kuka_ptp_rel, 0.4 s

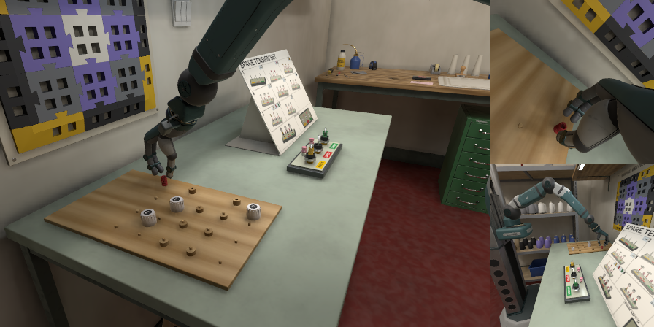R joints 14 57 80 6 0, 730 -156 49, 0 0 -100, 97 -25 0, 24, tips 15 28 124, 24 67 126, 6 66 126. Torso joints 655. Base. Camera 316 395 375, 32 -85 -42, -93 -36 0

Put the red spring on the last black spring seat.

PTP_REL {A1 -0.08, A2 1.98, A3 -1.29, A4 -0.69, A5 0.06}
